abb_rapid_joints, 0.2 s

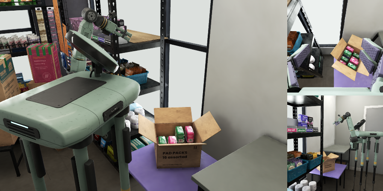R joints -72 115 18 76 70 104 -7, 603 136 1405, 73 -40 -55, -48 -87 0, 106. Torso joints 594. Base. Camera -609 -634 1641, 81 43 -40, 47 -88 -2
MoveAbsJ [-72.1,114.7,17.8,76.5,70.4,103.9,-6.6], vmax, fine, tool0;
g_MoveTo 106.5;
Set_torso [594.3];
Set_base [0.0,0.0,0.0];

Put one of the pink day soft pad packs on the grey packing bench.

MoveAbsJ [-71.0,112.6,18.1,78.9,69.4,104.1,-4.5], vmax, fine, tool0;
g_MoveTo 66.5;
